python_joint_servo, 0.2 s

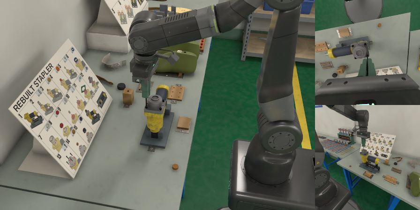R joints -4 18 92 0 71 -171, 470 -35 1019, 0 1 -100, 9 100 1, 3. Torso joints 403. Base. Camera 261 821 1673, 15 -77 -62, -98 -20 1
arm.servo_j([-0.071, 0.306, 1.598, 0.005, 1.235, -2.981])
arm.gripper.move(0.003)
torso.move(0.403)
base.move(0.000, 0.000, 0.000)

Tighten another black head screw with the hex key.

arm.servo_j([-0.071, 0.306, 1.600, 0.005, 1.234, -2.863])
arm.gripper.move(0.000)
